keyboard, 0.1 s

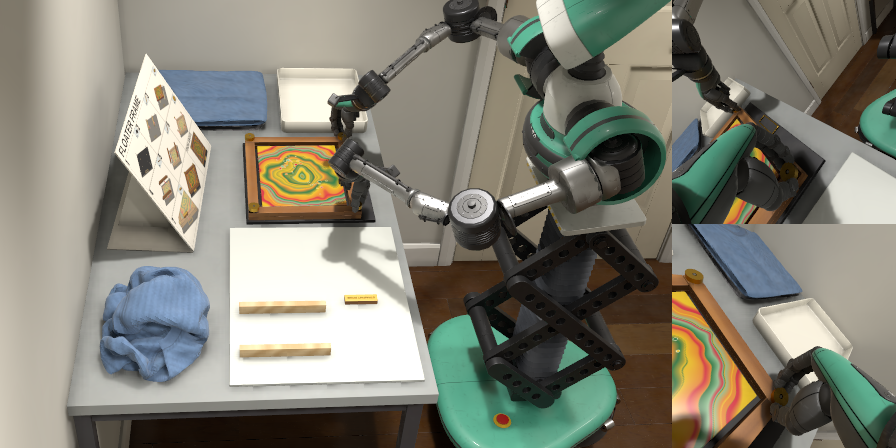R 102 1251 1916, 0 100 0, -48 0 87, 18, tips 15 29 124, 24 61 125, 6 63 125, -10 41 56, -22 41 52. L 136 1252 1624, -1 100 0, -27 0 -96, 18, tips 16 -30 124, 24 -62 126, 7 -63 125, -10 -41 57, -21 -40 52. Base. Camera 1300, 4 63 78, 100 -7 0

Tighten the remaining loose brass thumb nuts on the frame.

R> d1 q4 thumb 0 -2 0 index 0 2 0 middle 0 2 0 L> q4 thumb 0 2 0 index 0 -2 0 middle 0 -2 0
